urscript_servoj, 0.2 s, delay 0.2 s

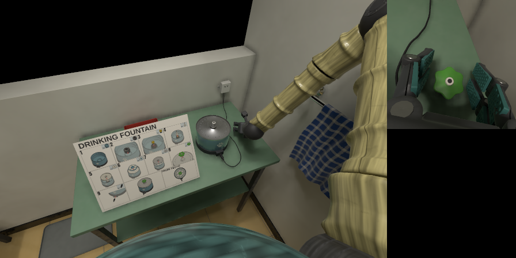R joints 123 37 4 118 10 47 148, 732 -444 837, 71 -23 -67, -31 -95 0, 66. Torso joints 687. Base. Head -13 46. Camera 129 -20 1536, 67 -16 -72, -23 -97 0
servoj([2.1524, 0.6449, 0.0767, 2.0571, 0.1710, 0.8202, 2.5914])
rq_move(105)
set_torso([0.687])
set_base([0.000, 0.000, 0.0000])
set_head([-0.2351, 0.8068])

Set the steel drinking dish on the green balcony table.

servoj([2.2329, 0.6243, 0.0401, 2.0931, 0.1904, 0.7884, 2.5768])
